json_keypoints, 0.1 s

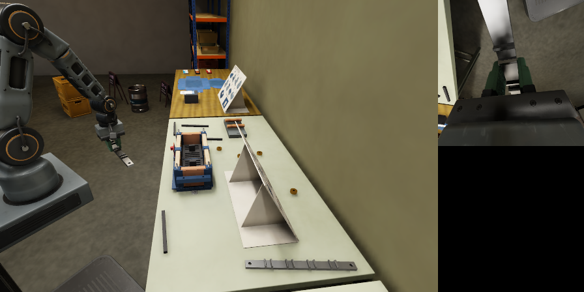R 368 54 170, 0 0 -100, -98 20 0, 24. Base. Camera -41 -810 682, 69 52 -51, 61 -79 2
{"arm": {"points": [368.3, 54.4, 289.9, 389.6, 49.6, 169.9, 346.7, 58.4, 170.0]}, "base": [0.0, 0.0, 0.000]}

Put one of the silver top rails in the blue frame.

{"arm": {"points": [367.7, 54.2, 292.1, 377.4, 51.8, 172.1, 357.9, 55.8, 172.1]}, "base": [-0.2, 0.0, 0.000]}
